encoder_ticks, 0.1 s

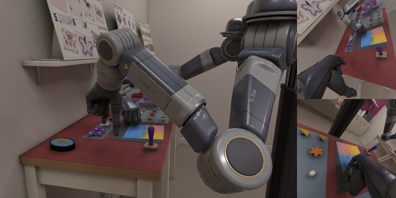R joints 14 65 -63 41 86 -110 -122, 502 -116 821, -3 2 -100, -85 53 3, 7, tips 18 31 107, 18 61 108, 6 45 63, -10 43 56, -22 42 51. L joints 60 53 -55 103 72 -93 -25, 466 235 947, 0 0 -100, -65 76 0, 58, tips 15 3 124, 16 -97 125, 6 -43 74, -10 -40 66, -22 -39 60. Torso joints 541. Base. Camera 255 761 1144, 19 -96 -22, -98 -20 1
2208,2791,1334,2512,3030,799,663,7,18,31,107,18,61,108,6,45,63,-10,43,56,-22,42,51,2734,2647,1427,3218,2862,994,1760,58,15,3,124,16,-97,125,6,-43,74,-10,-40,66,-22,-39,60,541,0,0,2048

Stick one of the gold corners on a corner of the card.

2212,2793,1335,2525,3029,796,673,11,18,28,107,18,64,108,6,45,62,-11,42,56,-21,41,52,2734,2647,1428,3219,2862,994,1760,58,15,4,124,16,-97,125,6,-44,73,-10,-40,66,-21,-39,59,541,0,0,2048
